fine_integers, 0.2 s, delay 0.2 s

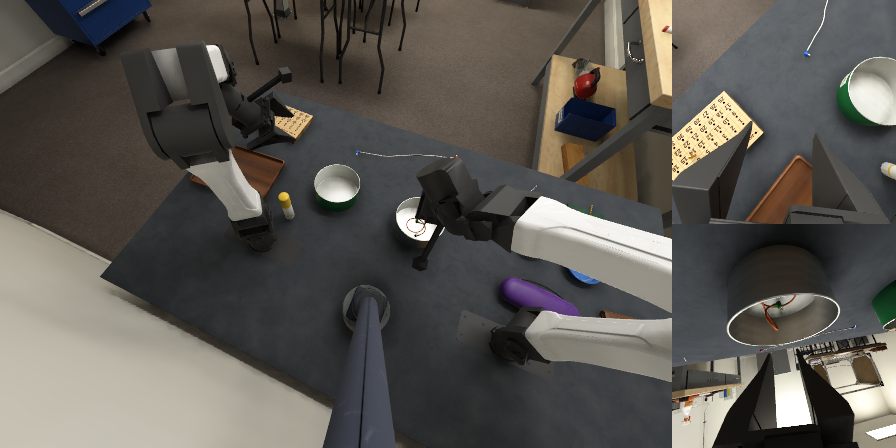R 258 -52 85, 70 18 -69, -22 98 4, 30. L 341 349 112, 38 -41 -83, -85 -52 -13, 75. Camera -103 25 624, 40 18 -90, 40 -92 0
25799,-5207,8500,-2395,23240,1518,3019,34082,34893,11155,24630,-14490,8335,7500

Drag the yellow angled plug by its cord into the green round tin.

27037,-5252,5347,-2431,23185,1530,3019,34081,34894,11152,24631,-14489,8334,7500
